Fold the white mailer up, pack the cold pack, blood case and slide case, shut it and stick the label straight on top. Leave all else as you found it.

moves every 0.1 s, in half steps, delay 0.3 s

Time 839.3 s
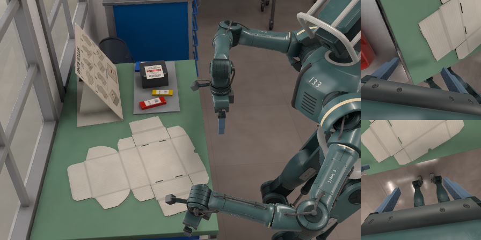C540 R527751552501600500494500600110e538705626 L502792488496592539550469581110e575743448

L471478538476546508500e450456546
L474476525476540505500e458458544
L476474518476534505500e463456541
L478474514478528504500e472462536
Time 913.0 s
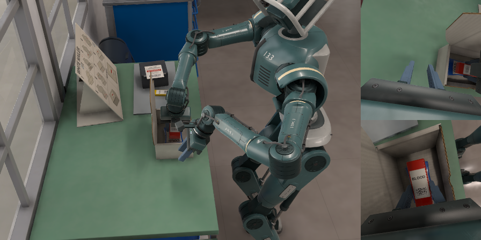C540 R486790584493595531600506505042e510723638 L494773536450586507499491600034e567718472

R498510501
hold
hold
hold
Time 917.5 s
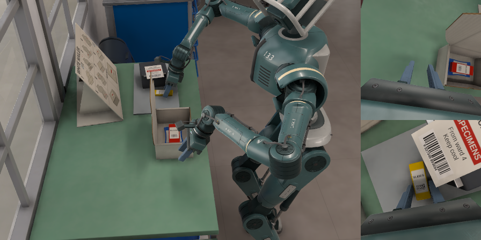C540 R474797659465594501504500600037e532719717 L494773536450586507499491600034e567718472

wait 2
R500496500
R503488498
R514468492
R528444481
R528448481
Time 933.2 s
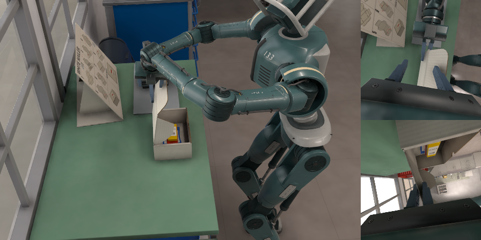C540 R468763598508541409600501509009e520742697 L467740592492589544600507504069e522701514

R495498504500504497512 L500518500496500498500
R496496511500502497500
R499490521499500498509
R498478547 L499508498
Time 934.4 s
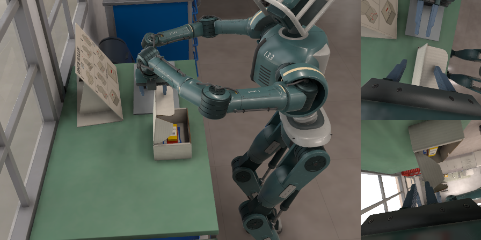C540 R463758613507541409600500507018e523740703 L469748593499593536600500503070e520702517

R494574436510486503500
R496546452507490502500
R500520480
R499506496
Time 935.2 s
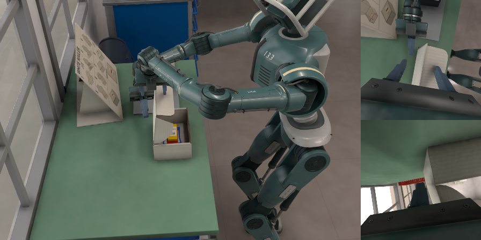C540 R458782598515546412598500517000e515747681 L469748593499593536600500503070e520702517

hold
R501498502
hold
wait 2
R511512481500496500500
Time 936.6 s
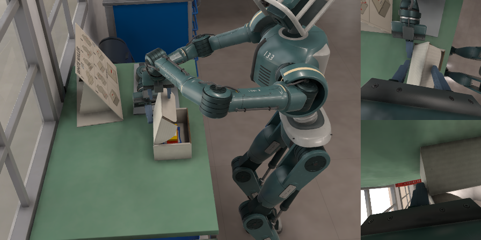C540 R463785593517546413598501519000e516749681 L475753593499596529600500506052e521701516

L524548502483498521500
L517546499483498528500
L511542501486498534503e503476513
L508538501486496538500e501476517
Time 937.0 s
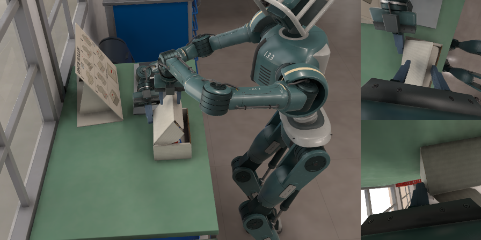C540 R463785593517546413598501519000e516749681 L485762593492599515600507506053e521699518

L507536502488496537500e497484522
R503502498500498500500 L504536502490496536500
L503532500490496533508
L506524501493496520500
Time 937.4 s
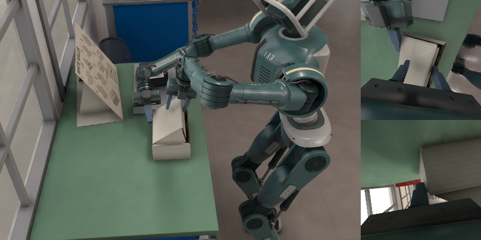C540 R463785593517546413598501519000e516749681 L489770593468595504595531506056e521694521

R503502500 L513516500495498504514
R490496507 L518508501498498484500
R476488518 L524502502501500472511
R478476530 L524506502502500473500
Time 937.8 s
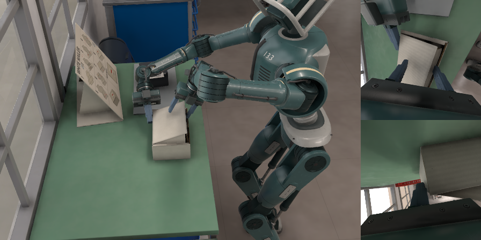C540 R463785593517546413598501520000e516749680 L491775594455589498589545505069e520694526

R486464538 L523516500502500476503
R492446552e500468540 L518522501501500479500
R498440557 L514526502501500484500
R502460539 L511532501500500490500e494516505
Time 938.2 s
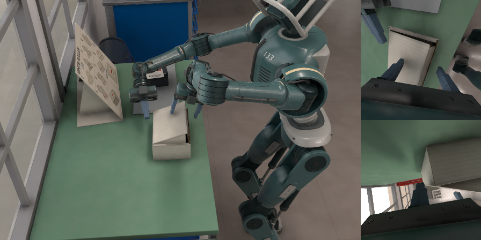C540 R459782598517546413598501520000e515747680 L496776594472596498596528506087e520695525

L506532501501500494500e495512506
L502520499
hold
hold
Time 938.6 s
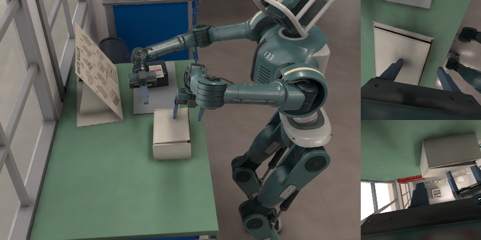C540 R458772607517546413598501520000e516741689 L499783594482598499598518506087e518700525

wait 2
R501486514516516511510 L500480500
R503470528531532521508 L500458500499500498489
R509464538536540528500 L502454499500500497500
R511472544538546526504 L498464494505500496474
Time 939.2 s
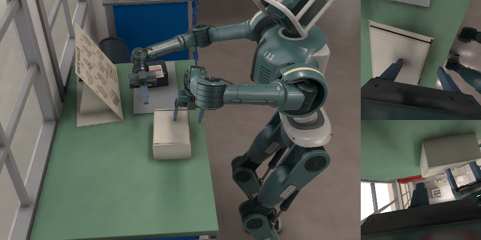C540 R458772607516547413598501518000e517740692 L499783594482598499598518506087e518699525

R511480550537550522500 L492472483506500495500
R513484553536554520504 L488474471505502494477
R514488557535556519500 L482478461507502492500
R511490560533558517503 L477480447507502492478
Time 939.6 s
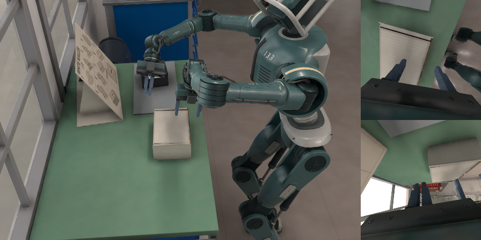C540 R460765617478569431597520489010e525725710 L499774593485599501599515506064e521697521

R507496562532560516500 L472482433507502492500e529504440
R507498565532560516503 L468484422507500492478e534504439
R509502564533560517500 L463488410507500492500e537512436
R508504560536558518503 L459492400507502492479e538516441
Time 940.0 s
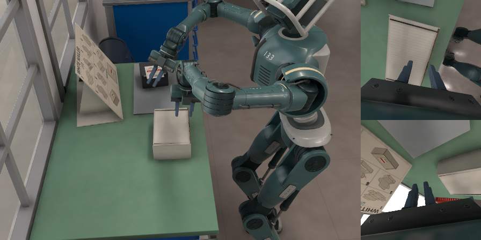C540 R462762628448577462584538462016e528718714 L495770585490599505599510505037e524697512

R508510557541556517500 L454494391505502494500
R509512554543556513503 L453496382505502494500
R509516551544554512500e451486419 L465498411504502495500
R510522546547552509503e452470408 L485500461
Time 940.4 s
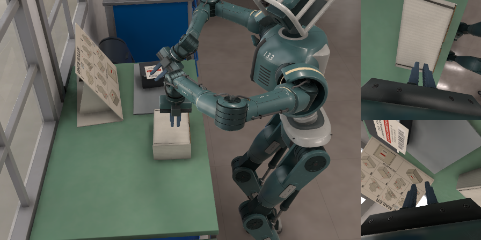C540 R464763643431571515552563442022e521716706 L486767562496599512600503505001e534701495

R508526544550550507500e455476396 L496498495500500500500
R508534540554546504500e461482384
R503540528542534503500e472488391
R499548516521518501500e485502428 L500502500
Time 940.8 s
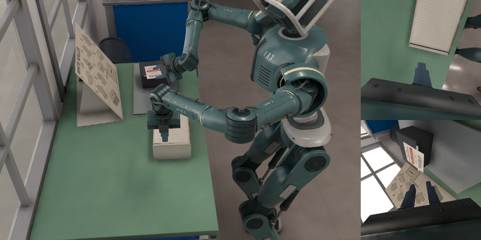C540 R466766653438554557526583450028e513713692 L480766547500599514600500504000e538703491

R499542508506508498500
R501524504
R500510500
hold
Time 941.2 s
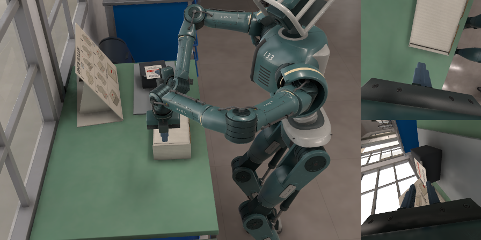C540 R467774659454531584513595473028e507711671 L480766547499599514600500504000e538703491

hold
hold
R493504513500500500497
R485508527500500500491
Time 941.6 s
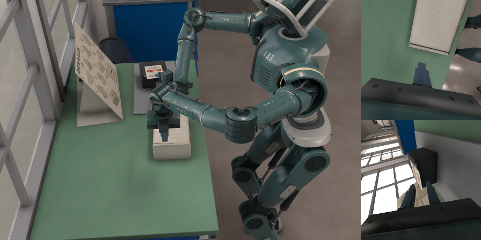C540 R467778660456531584514595473028e507713670 L480766547499599514600500504000e538703491

R485508529
R488508524500498500488
R493504513
R498498504
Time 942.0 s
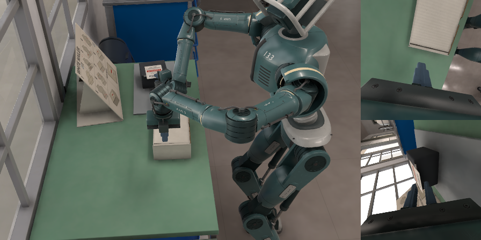C540 R465779663456531584514595473019e507713671 L480766548499599514600500504000e538703491

hold
R499500498500500500495
hold
hold
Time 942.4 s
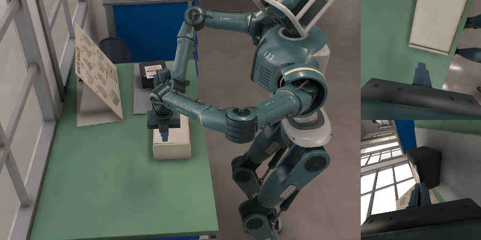C540 R463779666455531584514595473003e508713673 L480766547499599514600500504000e538703491

hold
R500508497
R501500494
R501486489
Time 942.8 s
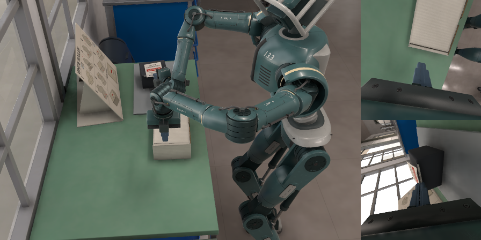C540 R463777666455528585512596475000e508713673 L480766547499599514600500504000e538703491

R507470482
R510454480
R513444475
R512452476
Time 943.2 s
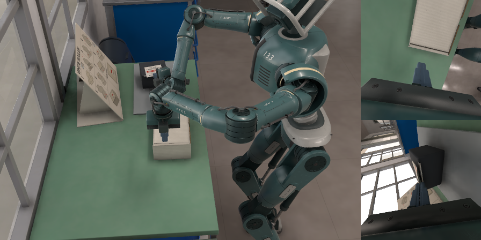C540 R464774664455530584514595473000e508710673 L480766547499599514600500504000e538703491

R506476488
hold
hold
hold
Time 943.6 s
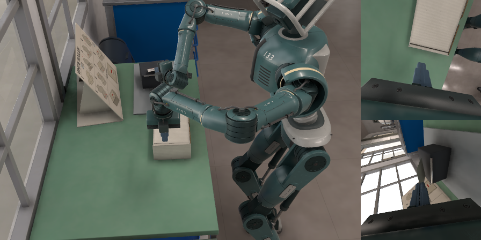C540 R466765659455531584514595473000e509704672 L480766547499599514600500504000e538703491

hold
R513484455492476496500e506466491
R531468408485452494500e513434480
R540470391485444494500e513440477
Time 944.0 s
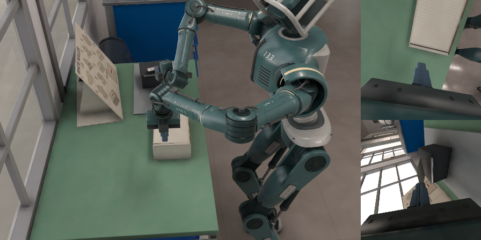C540 R466765660455531584514595473000e509704672 L480766547499599514600500504000e538703491

R539482390490442493500
R536490389494442495500
R535494388493442498500
R536496386494442499500
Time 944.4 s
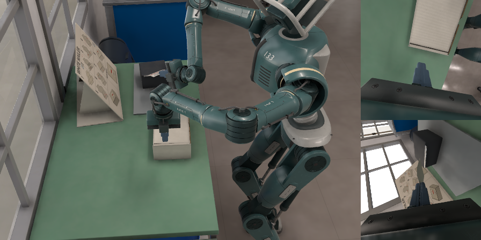C540 R474759638428541557530591472000e511693668 L480766547499599514600500504000e538703491

R536500389497442502500
R536504389498440507500
R536508389497440510500e503494452
R536514386496442511500
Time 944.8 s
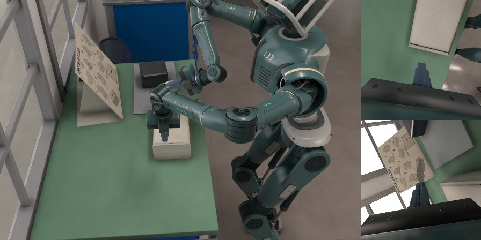C540 R482758613411543519540590485000e512690660 L480766547499599514600500504000e538703491

R536524392495446514500
R525538428494462512500
R512544466496478508500
R503532490
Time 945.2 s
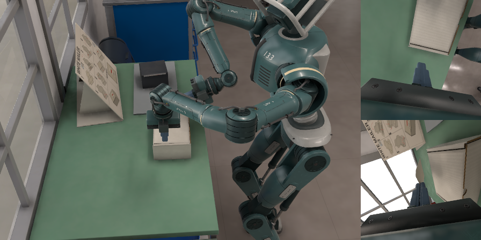C540 R489761591408536482537593498000e512690651 L480766547499599514600500504000e538703491

R499514498
hold
hold
hold
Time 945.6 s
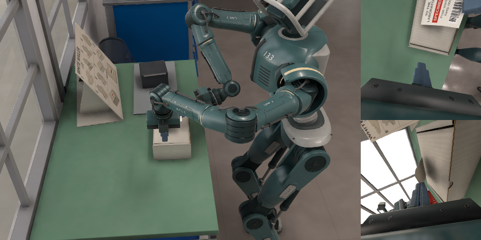C540 R492768583410531468532595501000e511697644 L480766548499599514600500504000e538703491

R500510503500498500500e501500494 L490502546494500499500
R500520503e501504489 L481506593490500500500
R500524503e502506483 L479512604487498503500
R501524502e503506480 L482516592487498503500
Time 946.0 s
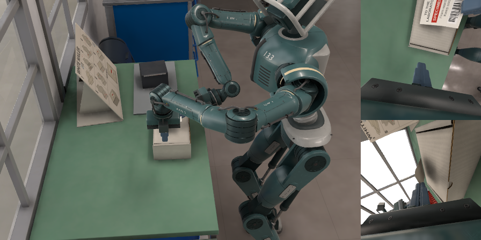C540 R492768583410531468532595501000e511697644 L480766548499599514600500505000e538703491

R503522500e503504480 L488518580488500501500
R503522500e503506480 L492522572490500500500
R504522502e504506479 L494530565
R504520502e506506478 L496538554498500501500
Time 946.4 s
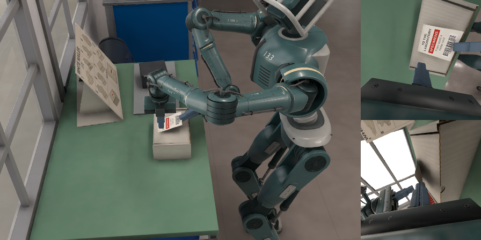C540 R492774584411531467532595502000e512698639 L475769572499600503600501505000e523701513

R504512499 L497540532
R502504499 L498536514
L501532504
L501524502
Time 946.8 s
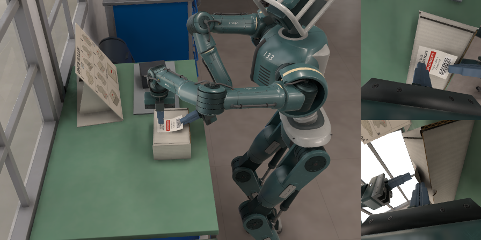C540 R493778584411530467532595502000e513700636 L474776583498600500600502505000e518703522

R500500500 L500514500
hold
R500502500499498498500
hold
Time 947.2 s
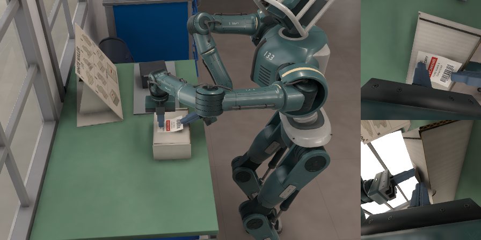C540 R493778584411530467532595502000e513700635 L474781584498600500600502505000e517707524

hold
R500500500500500500510
R500498500500500500513 L500512500
R500498500
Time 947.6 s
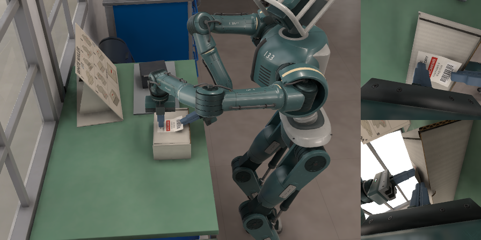C540 R493778584411531467532595502000e512700635 L474781584498600500600502505000e517707524

R506500501499498498500
R521498504
R536496510500500500504
R537494522502502499500
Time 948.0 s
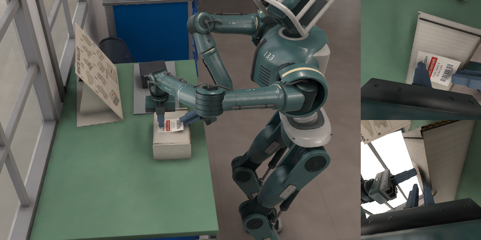C540 R493778584411530467532595502013e513700635 L474781584498600500600502505000e517707524

R529492538502506496508 L500510500
R516488561504510495500 L500498500
R508484577505512496509 L504488499
R504480580505514496500e498472540 L517486499e502482493
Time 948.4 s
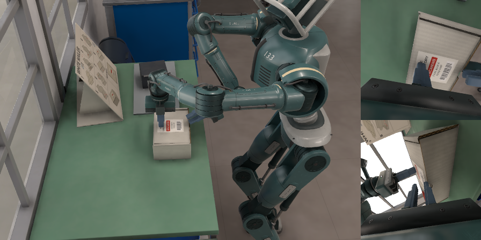C540 R500776587411531467532595502021e513700635 L474781584498600500600502505000e517707524

R500480578505514496511 L528494501
R492484574508514497500 L520512500
R483488573508518497512 L506526501
R475488572509522498500 L500522500
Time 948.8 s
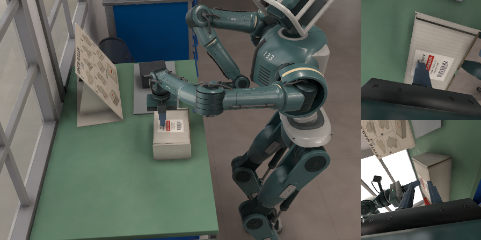C540 R502773604409535477536593502038e512696642 L477779584498600500600502505000e518705523

R468488570510524500512 L500510500
R461490570508520497500 L500500500
R458492567506514495500e517462555 L503488500
R475494539503508498500 L518484501
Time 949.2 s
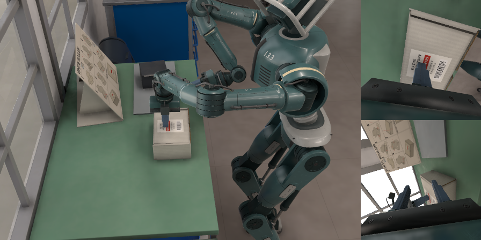C540 R497769622408538495538593502064e512689656 L478781584498600500600502505000e518705523

L534492502
R500500500 L526514501
L507526500
L500520500
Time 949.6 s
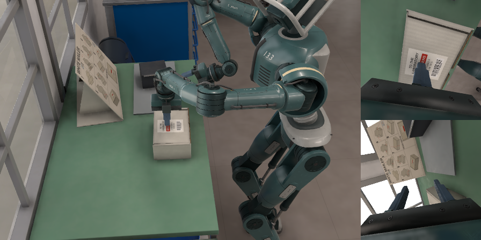C540 R491768631408540502540592502065e514684663 L482779584498600500600502505000e519704521

hold
L498500501
L503488500e503486500
L517484502
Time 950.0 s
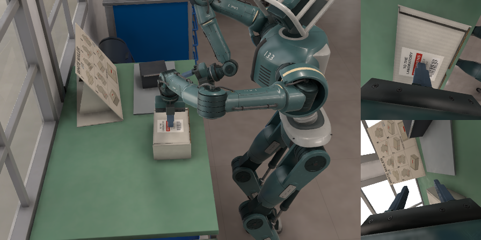C540 R492768631408540502540592502065e514684663 L483781584498600500600502505000e519705521

L531492501
L524512502
L508526501
L500522500
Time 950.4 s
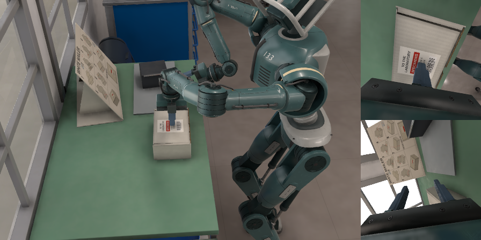C540 R491768632408540502540592502065e514684663 L486779585498600500600502505000e519703520

L500510500
L500498500
L503488500
L518484501
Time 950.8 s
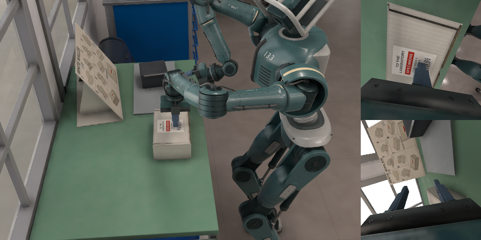C540 R492768631408540502540592502065e514684663 L488781585498600500600502505000e519704519

L531492501
L523512500
L507526500e496506505
L500522500
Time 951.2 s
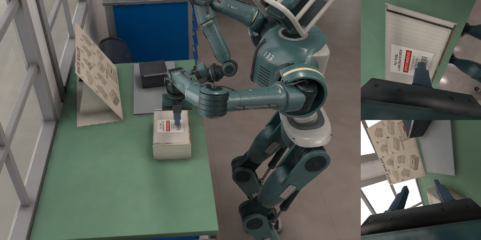C540 R491768631408540502540592502065e514684663 L492779585498600500600502505000e520702518

hold
hold
hold
hold
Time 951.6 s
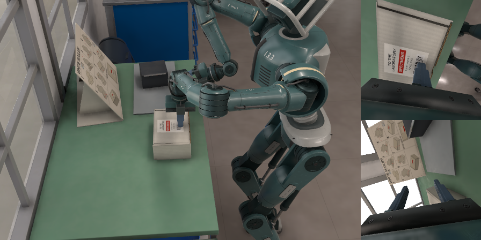C540 R492768631408540502540592502065e514684663 L493781585498600500600502505000e520702518

L498498501
L499484498500500500511
L500460490500500500500
L502444476500500500524
L503444458
L504454439500500500520e532476450
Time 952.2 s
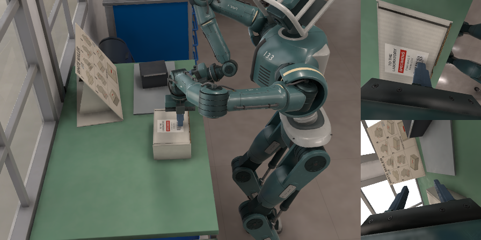C540 R491768632408540502540592502065e514684663 L493779584498600500600502505004e521701517

L503464425e539482440
L502472418500500500518e544492436
L504478416e547498436
L505484418499500498519e546502442
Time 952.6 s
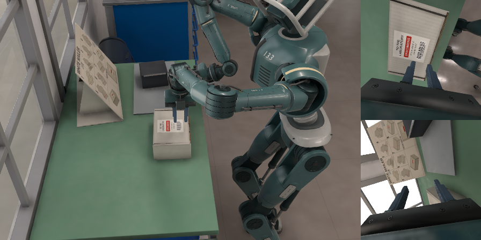C540 R491768631408540502540592502065e514684663 L493769576498600500600502505033e526696509

L504490419e547506446
L504494424e545508453
L502496453500500500500
L501500484
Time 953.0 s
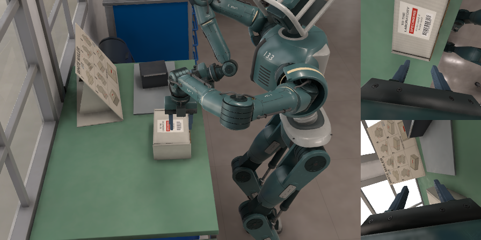C540 R491768631408540502540592502065e514684663 L494763557498600500600502505060e536696495

hold
hold
hold
hold
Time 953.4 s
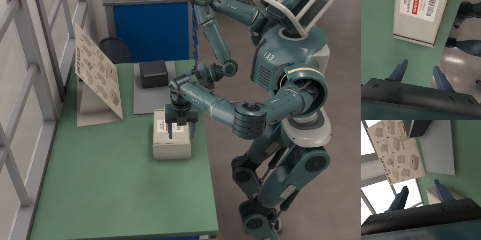C540 R491768631408540502540592502065e514684663 L495763547498600500600502505065e543697489

hold
hold
hold
hold
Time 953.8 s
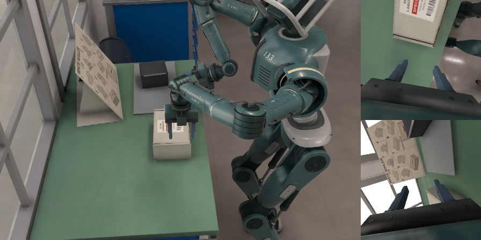C540 R491768631408540502540592502065e514684663 L495763547498600500600502505065e543697489

hold
hold
hold
hold
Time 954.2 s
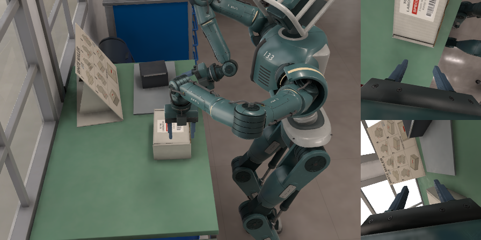C540 R491768631408540502540592502065e514684663 L495763547498600500600502505065e543697489

done
